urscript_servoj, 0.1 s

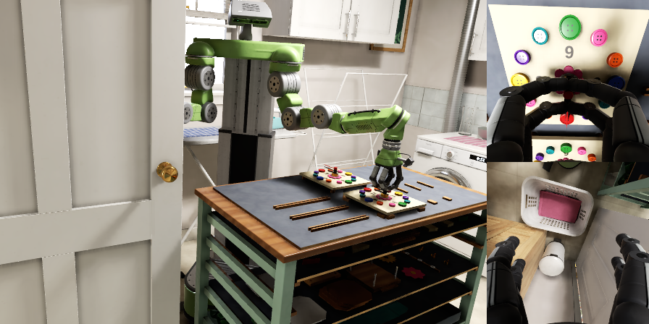R joints 20 -14 97 35 73 -162 -8, 476 -339 80, 0 0 -100, 49 87 0, 126, tips 18 -74 147, 18 74 147, -18 74 147, -18 -74 147. L joints 50 37 54 14 48 -131 133, 452 639 64, 1 1 -100, 71 -70 0, 0, tips 18 7 130, 18 -6 130, -18 -7 131, -18 7 131. Torso joints 683. Base. Camera 1899 460 522, -94 -22 -27, -24 97 6
servoj([0.3447, -0.2362, 1.6851, 0.6087, 1.2679, -2.8303, -0.1337]) # right
rq_move(0) # right
set_thumb([0.018, -0.074, 0.147]) # right
set_index([0.018, 0.074, 0.147]) # right
set_middle([-0.018, 0.074, 0.147]) # right
set_ring([-0.018, -0.074, 0.147]) # right
servoj([0.8734, 0.6450, 0.9355, 0.2489, 0.8337, -2.2879, 2.3221]) # left
rq_move(255) # left
set_thumb([0.018, 0.007, 0.130]) # left
set_index([0.018, -0.006, 0.130]) # left
set_middle([-0.018, -0.007, 0.131]) # left
set_ring([-0.018, 0.007, 0.131]) # left
set_torso([0.683])
set_base([0.000, 0.000, 0.0000])

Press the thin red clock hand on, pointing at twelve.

servoj([0.3401, -0.2312, 1.6838, 0.6041, 1.2659, -2.8302, -0.1300]) # right
servoj([0.8727, 0.6520, 0.8999, 0.2547, 0.8160, -2.2622, 2.3065]) # left
set_thumb([0.018, -0.005, 0.121]) # left
set_index([0.018, 0.013, 0.117]) # left
set_middle([-0.018, 0.013, 0.116]) # left
set_ring([-0.018, -0.013, 0.116]) # left
set_base([0.000, 0.000, 0.0003])
